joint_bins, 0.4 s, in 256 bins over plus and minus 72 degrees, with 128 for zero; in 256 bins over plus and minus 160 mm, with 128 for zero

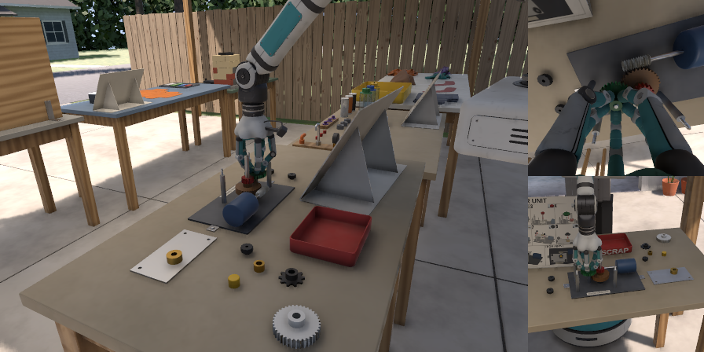R joints -7 59 77 0 44 -30, 691 74 84, 0 0 -100, 81 59 0, 18, tips 0 -17 146, 16 -5 147, 10 14 147, -10 13 147, -17 -6 146. Torso joints 832. Camera 44 775 438, 61 -70 -37, -76 -65 -3

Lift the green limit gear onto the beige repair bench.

128 127 128 128 128 128 0 128 135 124 117 131 121 121 119 121 135 119 121 139 132 121 128
